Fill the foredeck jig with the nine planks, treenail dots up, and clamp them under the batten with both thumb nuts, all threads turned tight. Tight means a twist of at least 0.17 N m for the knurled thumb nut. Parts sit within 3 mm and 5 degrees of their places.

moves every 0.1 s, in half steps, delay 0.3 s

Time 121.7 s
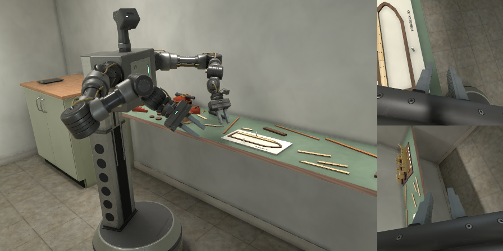C519 R510611518573566484436560452028e410579494 L533634627518580443405501470028e536568725

R489552528499500527500e556476510 L457494499497510501500
R487542520496502523500e548474508
R479538509491504525500e552456510
R470536501484506530500e565426515
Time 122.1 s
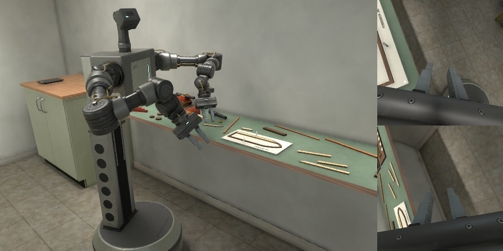C519 R511623525560579486426548453028e425576496 L520631626513579440402501480028e536568724

R460530489477508533500e573396520
R452516471469512531500e574376532
R445502454464516528500e574372543
R445492447464518524500e567386548
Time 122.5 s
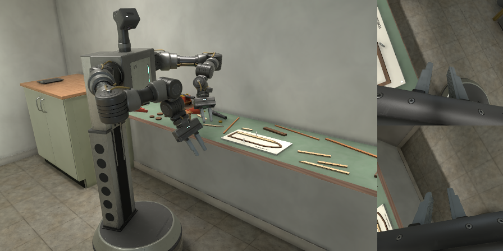C519 R504631526541587474416526452028e436564498 L520632626513579439402500480028e536568725

R451490452471516520500e561412552
R465494465478512515500e541444537
R482496483e524472522
hold
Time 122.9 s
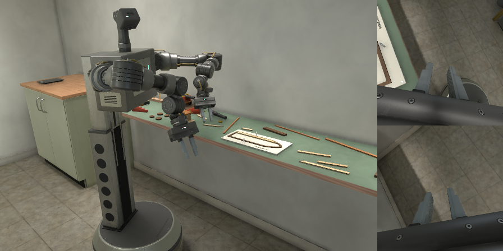C519 R495630516525584451409503459028e448542507 L520632626512579439402500480028e536568725

hold
hold
B500500496
R500500500 B500500485
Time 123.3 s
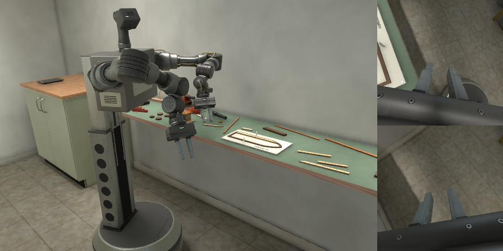C519 R493629515522583449408500460028e451538509 L520632626512579439402500480028e536568725

B500500469
R496502495 L497498496502502501500 B500500453
B500500440
R495502497500502500500 B500500431
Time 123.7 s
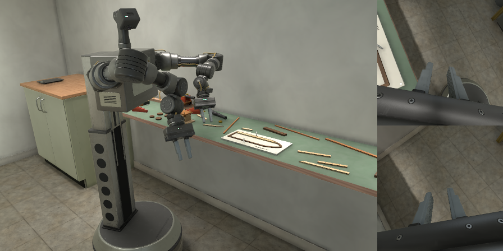C519 R488629512520583448407500464028e446538508 L519632622510578439401500484028e539568719

L499500497 B500500428
R499498502 B500500428
B500500433
L499500502 B500500440
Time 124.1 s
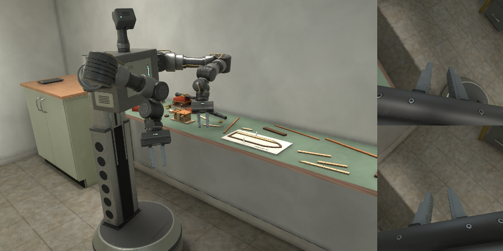C519 R459630498509583445401500483028e417539503 L510631600497579439400500504028e549568692

L499500502 B500500453
L501500503 B500500468
R504498502 B500500485
R507498504 L504500505 B503500497
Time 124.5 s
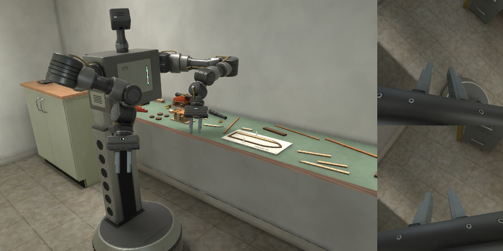C519 R431630491500583444400500500028e391539503 L499631583487579440402500521028e553568667

B510500501
B519500501
B528500500
B535500500
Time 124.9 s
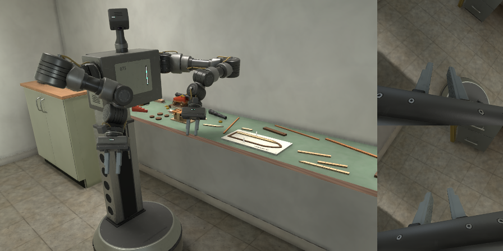C519 R428629490498583444400500503028e388539502 L499631580485579440403500524028e555568662

B543500500
R503500499500498500500 B550500500
R503500499 B556500500
B561500499
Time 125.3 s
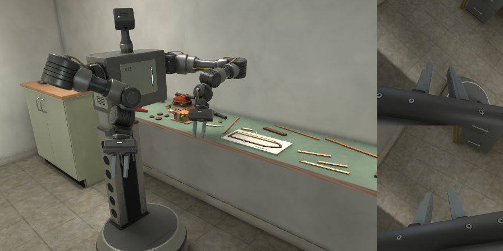C519 R440629478498583444400500503028e399539493 L511631568485579440403500524028e565568652

B566500499
B570500499
B572500500
B574500500
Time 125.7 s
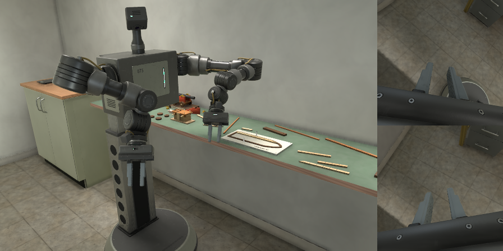C519 R459629460499583444400500502028e416539475 L530631550485579441403500524028e583568635

B574500500
B573500499
B572500499
B569500499
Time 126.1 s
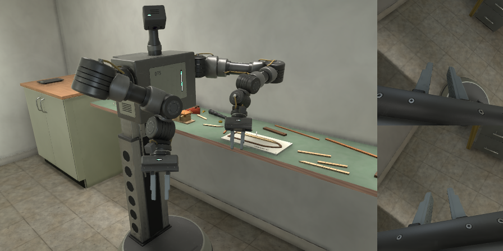C519 R481629439498583444400500502028e438539454 L552631529485579441403500524028e605568614

B565500500
B561500500
B555500500
B548500500
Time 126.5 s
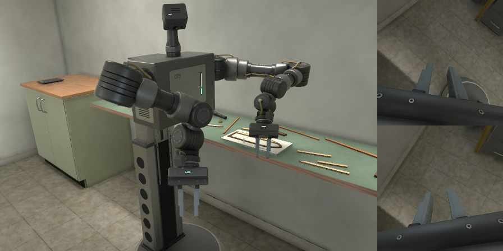C519 R499630421498583444400500503028e459539434 L570632511485579441403500524028e626568593

B542500500
B534500500
B525500499
L498498504 B517500499
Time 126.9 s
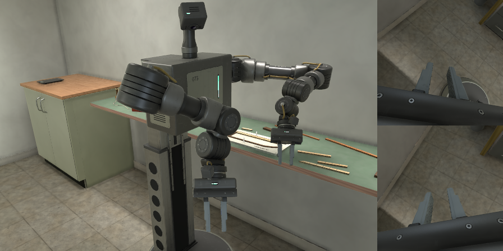C519 R516630406498583444400500503028e474539420 L587632495485579441403500524028e641568579

B509500500
B502500503
B499500508
B499500515
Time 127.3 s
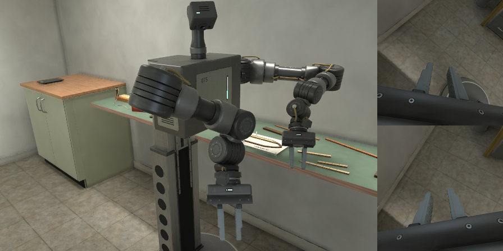C519 R520630401498583444400500503028e479539414 L591632491485579441403500524028e647568573

B500500523
R504500500 B500500531
R504500500 B500500538
L501500503498498499500 B500500544
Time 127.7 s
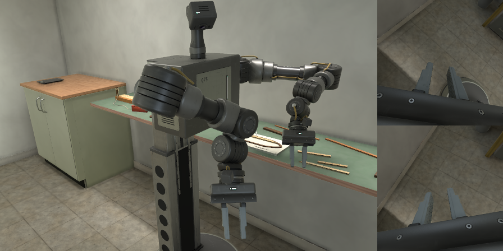C519 R527629403501583444400500498028e485539414 L594631496488579440402500519028e647568579

B500500550
B500500556
R502500501 B500500561
L502500501 B500500566
